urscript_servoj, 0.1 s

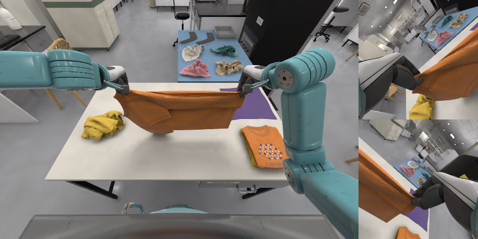R joints 37 22 -13 127 18 -105 24, 496 -227 1128, 20 0 -98, 98 1 20, 0, tips 15 36 125, 22 50 126, 6 51 126. L joints 111 52 -110 127 45 -70 87, 492 195 1128, 20 0 -98, -98 0 -20, 0, tips 16 -45 121, 16 -59 125, 3 -55 124. Torso joints 397. Base. Head 0 52. Camera 115 0 1447, 62 0 -79, 0 -100 0
servoj([0.6405, 0.3817, -0.2272, 2.2160, 0.3080, -1.8349, 0.4142]) # right
rq_move(255) # right
set_thumb([0.015, 0.036, 0.125]) # right
set_index([0.022, 0.050, 0.126]) # right
set_middle([0.006, 0.051, 0.126]) # right
servoj([1.9395, 0.9081, -1.9187, 2.2232, 0.7864, -1.2264, 1.5242]) # left
rq_move(255) # left
set_thumb([0.016, -0.045, 0.121]) # left
set_index([0.016, -0.059, 0.125]) # left
set_middle([0.003, -0.055, 0.124]) # left
set_torso([0.397])
set_base([0.000, 0.000, 0.0000])
set_head([0.0002, 0.9063])

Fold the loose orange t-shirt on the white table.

servoj([0.6703, 0.3862, -0.2102, 2.3040, 0.3135, -1.8921, 0.4275]) # right
set_thumb([0.020, 0.073, 0.106]) # right
set_index([0.018, 0.026, 0.112]) # right
set_middle([0.005, 0.039, 0.118]) # right
servoj([1.9850, 0.9451, -1.8825, 2.3107, 0.7797, -1.2879, 1.5421]) # left
set_thumb([0.020, -0.068, 0.109]) # left
set_index([0.020, -0.037, 0.116]) # left
set_middle([0.005, -0.046, 0.119]) # left
set_head([-0.0015, 0.9064])
